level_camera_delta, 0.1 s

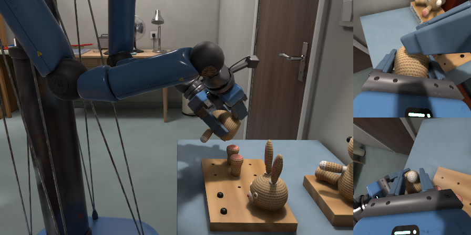R 165 248 745, 45 69 56, 51 32 -80, 38. L 148 303 761, 67 64 -36, -51 6 -86, 79. Base. Camera 1188, 0 34 94, 100 0 0

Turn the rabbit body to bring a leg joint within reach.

R491487487499501500500 L500500500500500500490 B500500500
